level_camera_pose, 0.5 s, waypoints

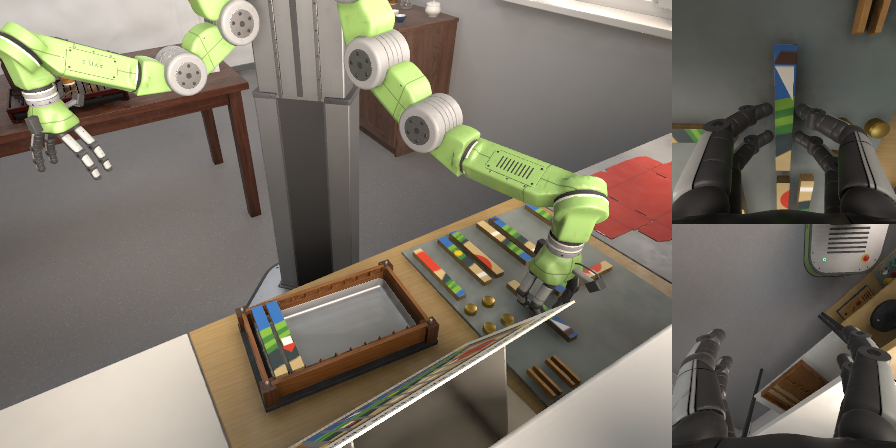R -597 486 859, 0 100 0, 96 0 -28, 126, tips 18 -74 147, 18 74 147, -18 74 147, -18 -74 147. L 392 691 610, 0 100 0, -90 0 -44, 24, tips 19 20 146, 18 -20 146, -18 -20 147, -18 20 147. Base. Camera 721, -2 61 79, 100 3 0
R351622465500600500596500472126t500500500i500500500m500500500r500500500 L598673403500600500410500456024t500500500i500500500m500500500r500500500 B500500500

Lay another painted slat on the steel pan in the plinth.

R351621465 L598674403500600500410500456017t500498501i500504500m500503500r500496500
